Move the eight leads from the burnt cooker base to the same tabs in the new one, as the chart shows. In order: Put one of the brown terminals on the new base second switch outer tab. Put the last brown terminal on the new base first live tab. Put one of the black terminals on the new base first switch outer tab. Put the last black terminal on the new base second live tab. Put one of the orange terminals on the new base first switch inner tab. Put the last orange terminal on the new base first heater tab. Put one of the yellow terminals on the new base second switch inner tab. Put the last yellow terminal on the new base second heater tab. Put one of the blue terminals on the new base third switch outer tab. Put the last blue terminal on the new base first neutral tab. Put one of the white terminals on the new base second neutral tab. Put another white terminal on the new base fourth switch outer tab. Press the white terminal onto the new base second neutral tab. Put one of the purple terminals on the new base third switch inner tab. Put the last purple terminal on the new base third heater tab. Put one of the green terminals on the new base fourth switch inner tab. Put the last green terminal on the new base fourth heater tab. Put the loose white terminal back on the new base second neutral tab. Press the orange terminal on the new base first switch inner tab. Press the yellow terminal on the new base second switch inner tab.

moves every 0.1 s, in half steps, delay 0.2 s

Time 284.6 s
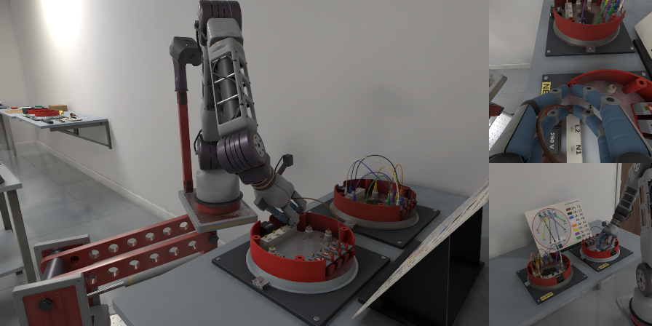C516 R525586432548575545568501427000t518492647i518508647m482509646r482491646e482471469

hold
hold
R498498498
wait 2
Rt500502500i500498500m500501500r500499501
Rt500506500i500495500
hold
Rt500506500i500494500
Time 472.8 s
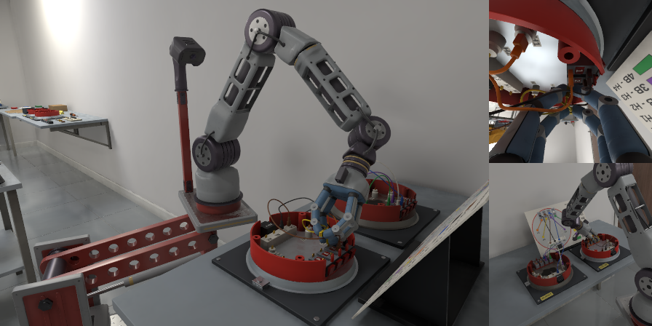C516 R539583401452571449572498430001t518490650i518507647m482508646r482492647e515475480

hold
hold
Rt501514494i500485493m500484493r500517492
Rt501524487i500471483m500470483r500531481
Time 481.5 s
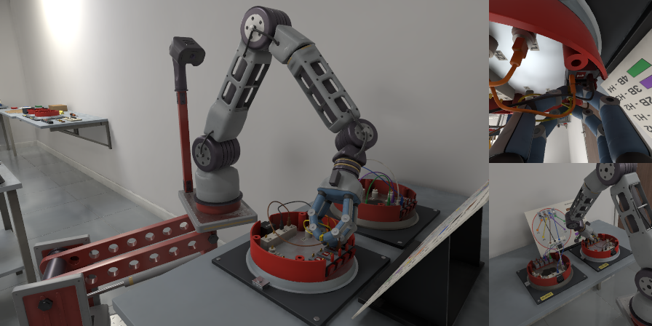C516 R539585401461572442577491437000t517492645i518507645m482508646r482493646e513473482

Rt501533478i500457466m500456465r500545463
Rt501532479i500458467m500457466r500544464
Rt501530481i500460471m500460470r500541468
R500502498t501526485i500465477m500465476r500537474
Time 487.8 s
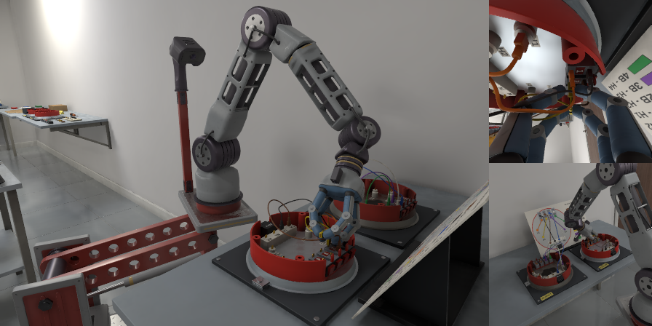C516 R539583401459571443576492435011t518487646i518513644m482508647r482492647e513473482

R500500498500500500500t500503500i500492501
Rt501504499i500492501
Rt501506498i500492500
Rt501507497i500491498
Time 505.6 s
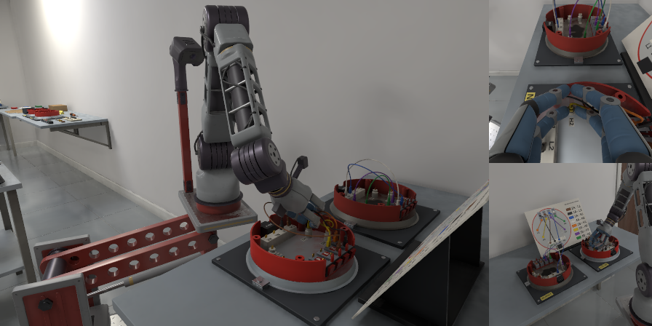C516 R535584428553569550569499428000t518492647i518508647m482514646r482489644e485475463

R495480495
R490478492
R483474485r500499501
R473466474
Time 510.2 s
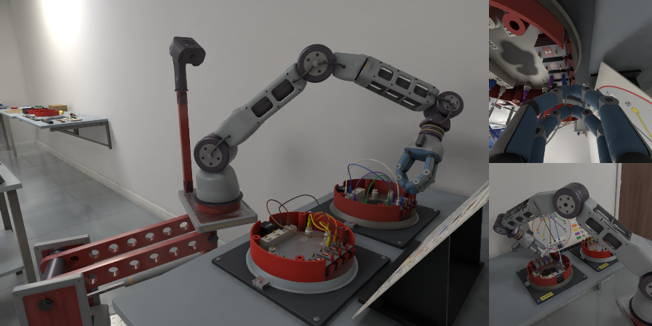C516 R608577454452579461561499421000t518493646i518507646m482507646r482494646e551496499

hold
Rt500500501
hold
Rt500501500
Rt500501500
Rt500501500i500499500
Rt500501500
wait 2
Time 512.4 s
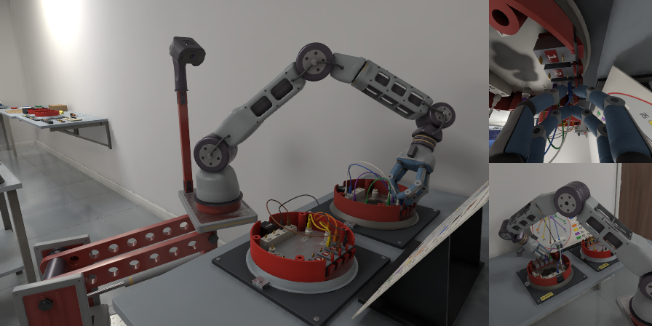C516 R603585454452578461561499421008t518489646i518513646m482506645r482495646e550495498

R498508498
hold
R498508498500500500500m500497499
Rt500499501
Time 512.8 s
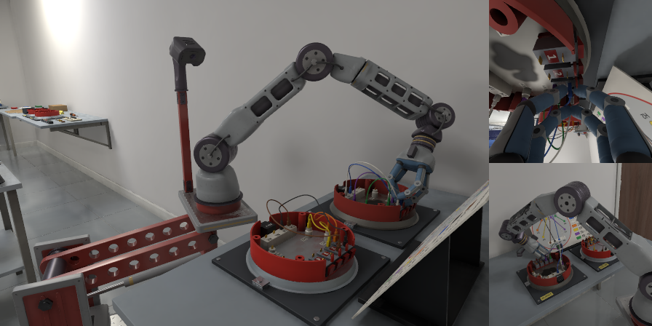C516 R603585454452578461561499421008t518489646i518513646m482506645r482495645e550495498

hold
Rt500498501
Rt500497501
R498508498
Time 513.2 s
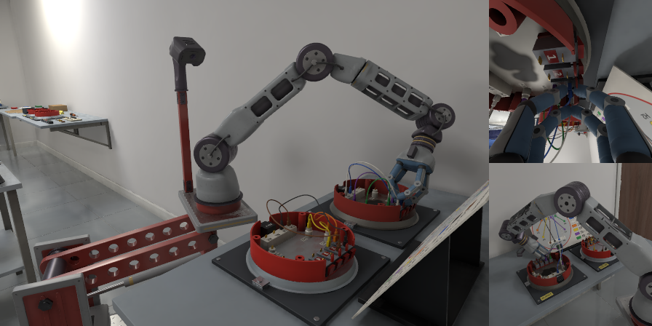C516 R603585454451578461561499421008t518489647i518513646m482506645r482495645e550495498

R498510498t500497501
hold
Rt500496501
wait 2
Rt500502501i500494500
Rt500505501i500492501
Rt501508501i500492501
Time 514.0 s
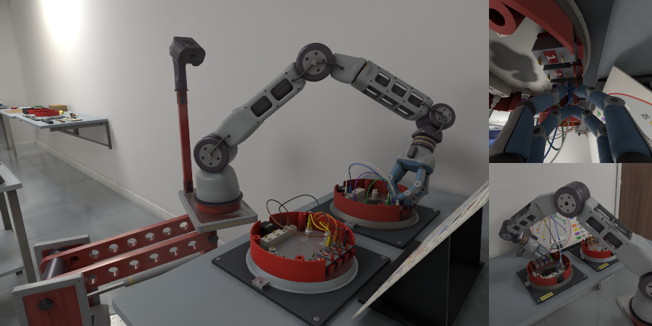C516 R603585454451578461561499421007t518489646i518512646m482506645r482495645e550495498

Rt501509500i500494500
Rt502509498i500493497
Rt502509496i500492496
Rt503508493i500494496
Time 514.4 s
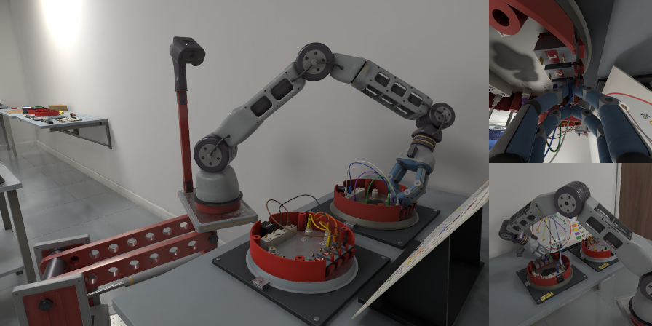C516 R603585454451579462561499421002t518492649i518510649m482506645r482495645e550495498

Rt503504494i500494496
Rt502503494i500493496
Rt501504493i500492495
Rt500505495i500491495
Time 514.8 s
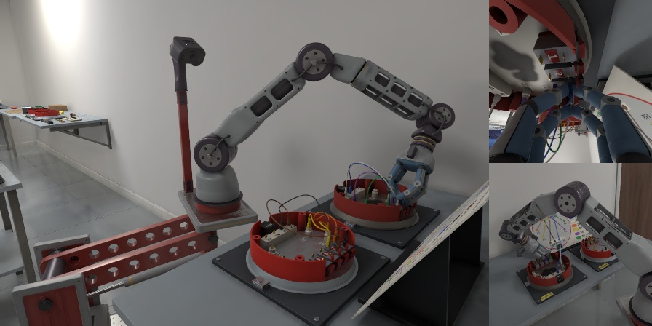C516 R602585454451578461561499421002t519491645i518509647m482506645r482495645e550495498

Rt499507498i500490496
Rt499496503i500502501m500501501r500499501
R500506500t499493503m500498501r500502501
hold
Rm500496501r500504501
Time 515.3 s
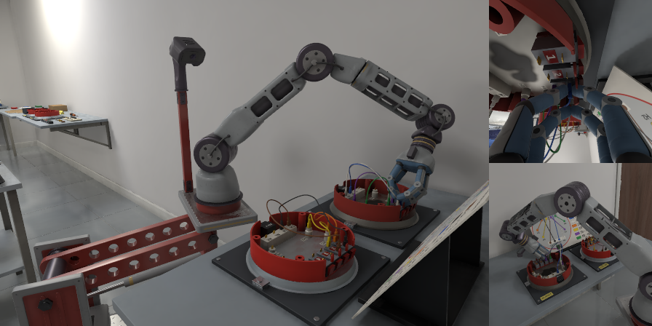C516 R603585454451578461561499421004t519490645i518509646m482507646r482495646e550495498

Rm500495500r500505500
Rm500494500
Rt500503500i500492497m500489495r500511495
Rt500520490i500469481m500466476r500534476
Rt500534478i500453461m500451453r500549453
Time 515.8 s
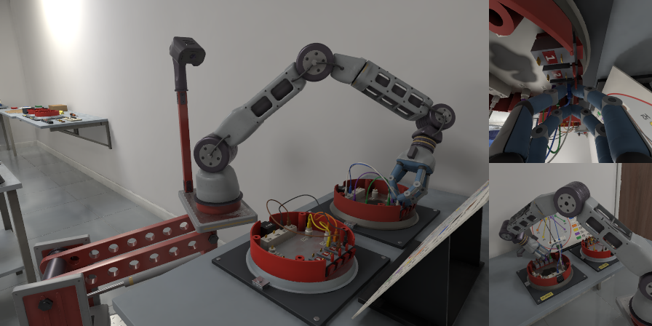C516 R603585454451578461561499421005t518488645i518509646m482506648r482495648e550495498

Rt500537472i500450451m500447443r500552443
Ri500451452m500447444
Ri500451453
Rt501535473m500447445r500552445
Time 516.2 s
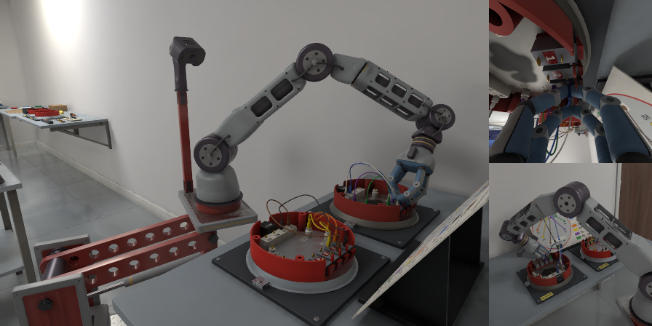C516 R603585454451578461561499421000t518492644i518506645m482505647r482497646e550495498

hold
Rm500453458r500546458
Rm500488493r500512493
Rm500503500r500495500
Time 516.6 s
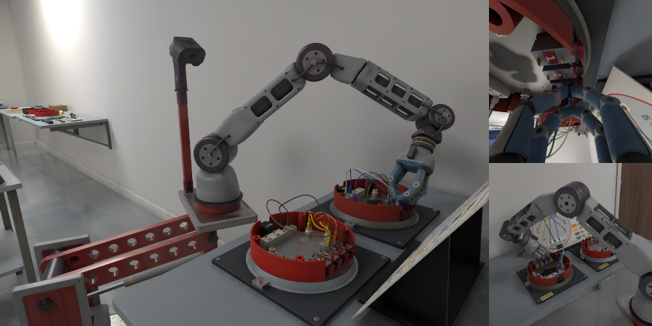C516 R603585454452578461561499421000t518492644i518507645m482505647r482497646e550495498

hold
hold
hold
hold
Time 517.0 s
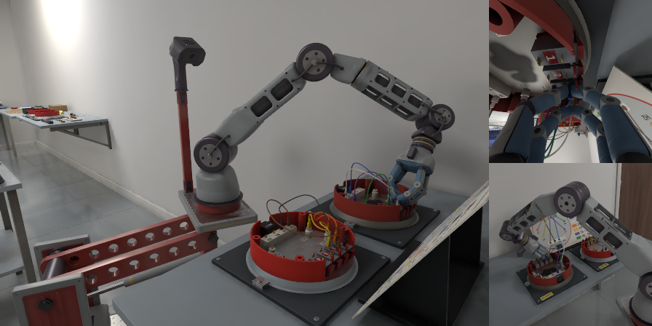C516 R603585454452578461561499421000t518492644i518507645m482508646r482494646e550495498

hold
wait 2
R500500500500492500500
R500496500500486500500
R502494502500490500500
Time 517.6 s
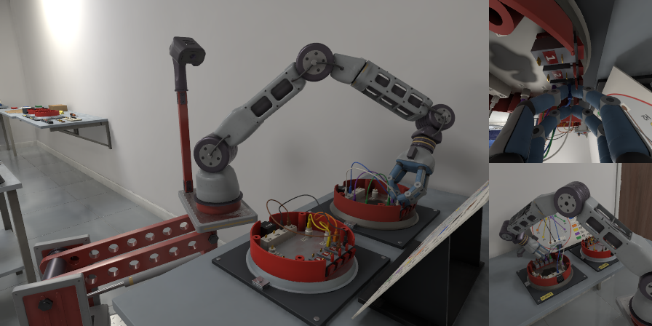C516 R603585454452578461562499421000t518492644i518506645m482508646r482493646e550494499

R502492502
R502488502
R502486502
R502484502
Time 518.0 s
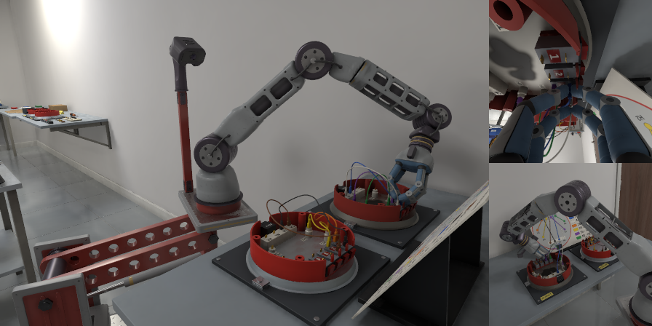C516 R603585454454578458566499425000t519492644i518507645m482508647r482493646e549494499

R502482502
R500480502
R500484502
R498492500
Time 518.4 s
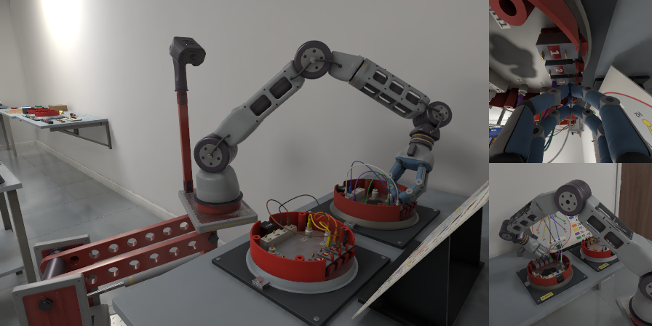C516 R603582454454578458566499425000t519492643i518507645m482509647r482492646e548492500

hold
hold
hold
R500478498502500498500
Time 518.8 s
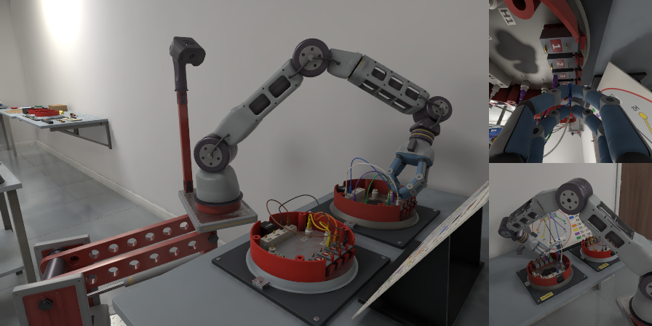C516 R603580454454578458566499425000t519492643i518507645m482509647r482492646e548492500

R500454498505500493500
R498436500512500486500
R496430501519498480500
R490426504523500478500
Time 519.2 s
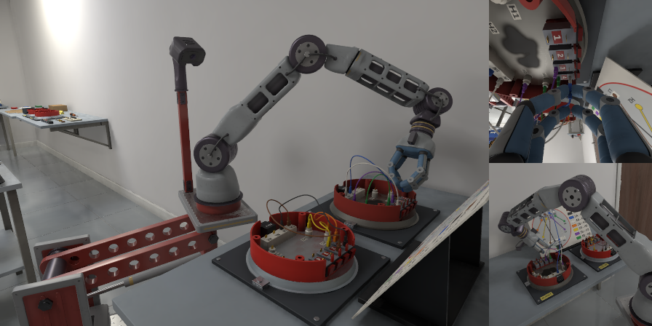C516 R603572454459582462566499425000t519492643i518507645m482509647r482492646e543487500

R485432509524500475500
R479440518526500473500
R472448527526500473500
R466460536526500473500
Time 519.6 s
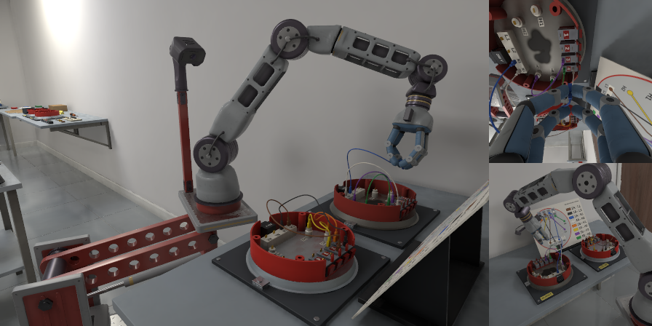C516 R600558457475594478567500425000t519492643i518507645m482509647r482492646e528476499

R461470541526500473500
R457482546526500473500
R454492549526500473500
R454498549526500473500
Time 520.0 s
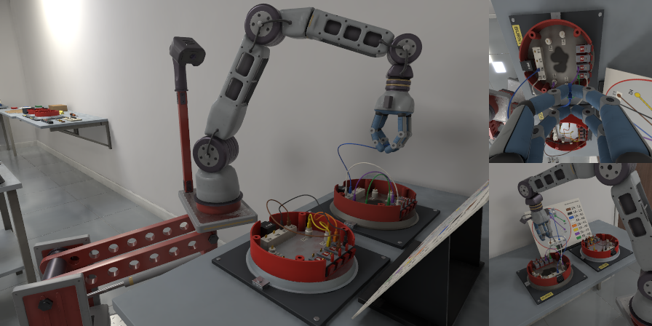C516 R592551466495600496567501426000t519492643i518507645m482509647r482492646e510467502

R454504549526500473500
R456516548526500473500
R459524544524500474500
R464538537524500474500
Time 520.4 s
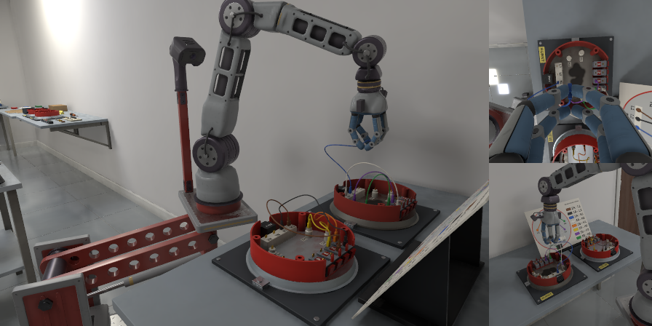C516 R583552477515598515567501426000t519492643i518507645m482509647r482492646e493461507

R469548530526498473500
R477558522526498473500
R484564513524500474500
R489568506520500476500
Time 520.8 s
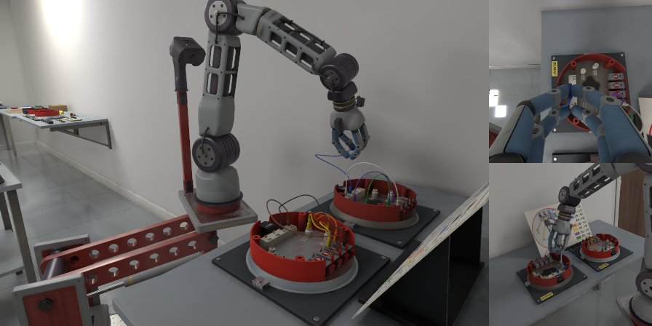C516 R577562484534588533568501427000t519492643i518507645m482509647r482492646e486460509

R494566501517500481500
R498556500510500488500
R500542500505500495500
R500522500
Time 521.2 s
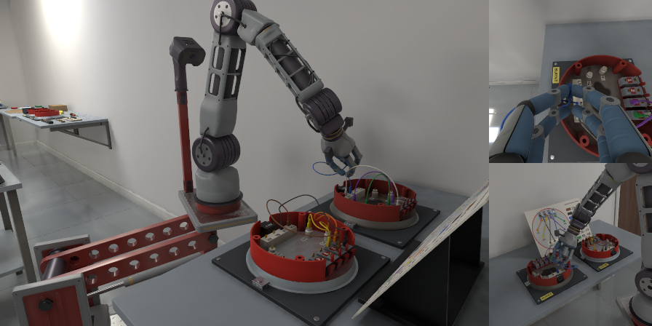C516 R575576485546577543568501427000t519493643i518507645m482509647r482492646e493462501

R500508500
hold
hold
Rm500504500r500497501
hold
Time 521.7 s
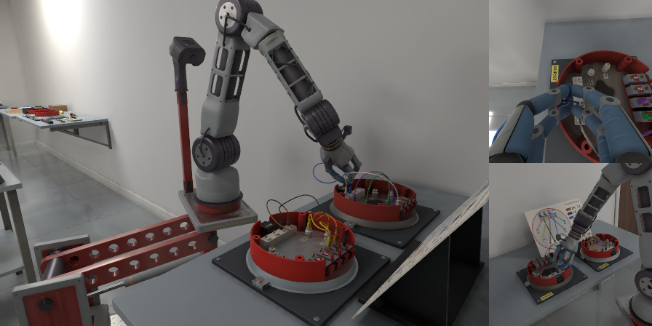C516 R575578485546577544568501427000t519493643i518507645m482509647r482492646e495463499

hold
Rr500498500
hold
hold
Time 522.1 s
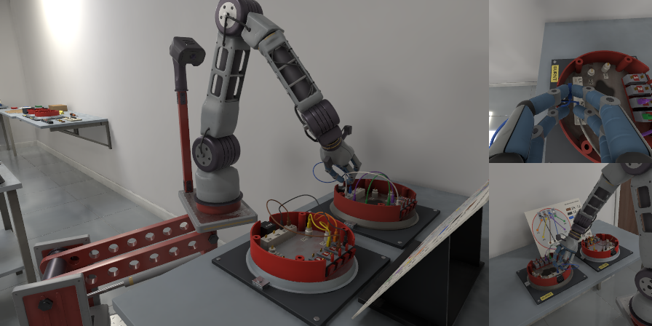C516 R575578485546577544568501427000t519492643i518507645m482512647r482490647e495463499

hold
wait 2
R504506497
R509512492
R513516492
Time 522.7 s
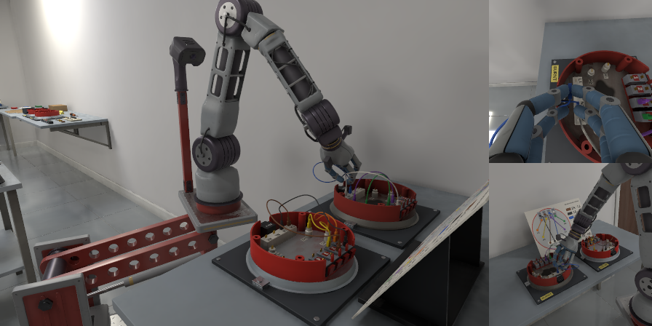C516 R576579485546577544568501427000t519492643i518507645m482512647r482490647e495463499

R513518492
R511520496
R510518500
R509516505
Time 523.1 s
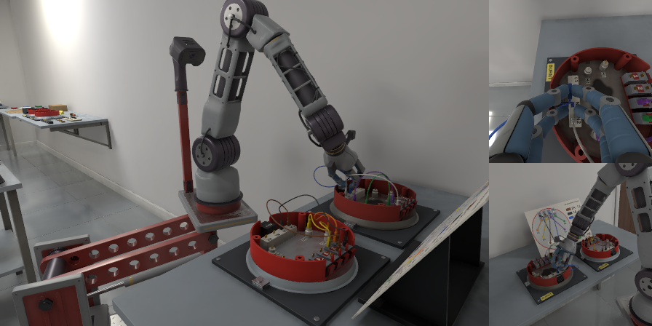C516 R578583484546577544568501427000t519492643i518507645m482512647r482490647e499464496

R507516507
R507512507
R507508507
hold
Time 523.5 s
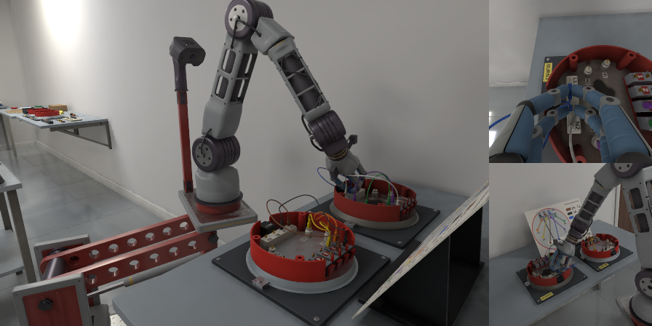C516 R580586485546577544568501427000t519492643i518507645m482512647r482490646e502465495

R502504502
hold
hold
Rm500494500r500502501
Rm500493500r500504501
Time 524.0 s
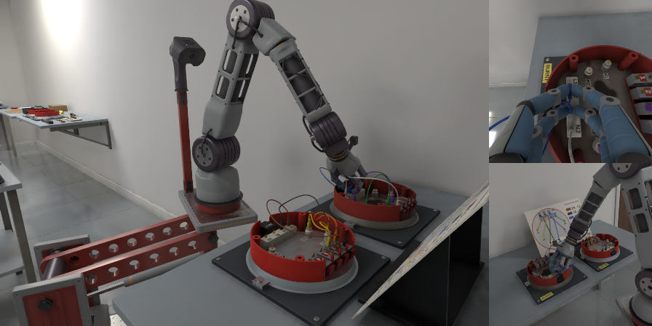C516 R581586485546577544568501427000t519492643i518507645m482512647r482490646e503466494

Rm500490499r500505501
Rm500489498r500506500
Rm500488497r500507499
Rm500488495r500508497
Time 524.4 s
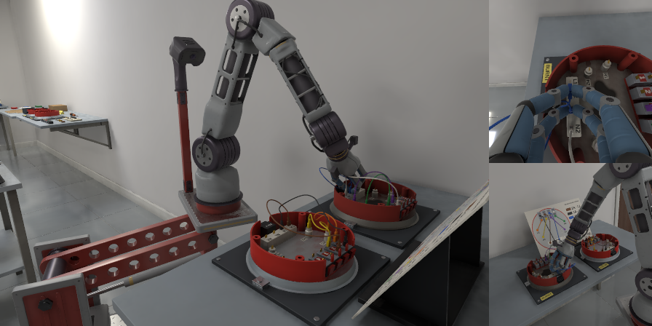C516 R580586485546577544568501427000t519492643i518507645m482509648r482491648e503466495

hold
hold
hold
Rt499508497i500466478m500476487r500525487
